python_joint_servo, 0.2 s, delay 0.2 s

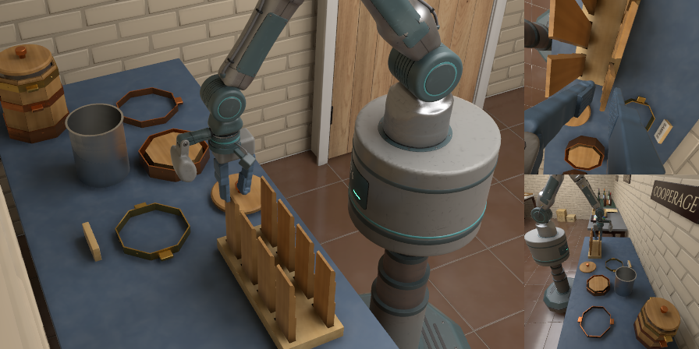R joints -14 30 117 0 34 88, 493 116 204, 0 0 -100, 96 28 0, 27. Torso joints 266. Base. Camera 607 1327 1247, -12 -77 -63, -99 16 -1
arm.servo_j([-0.246, 0.519, 2.038, 0.004, 0.586, 1.533])
arm.gripper.move(0.027)
torso.move(0.266)
base.move(0.000, 0.000, 0.000)

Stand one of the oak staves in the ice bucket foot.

arm.servo_j([-0.251, 0.558, 2.059, -0.014, 0.517, 1.562])
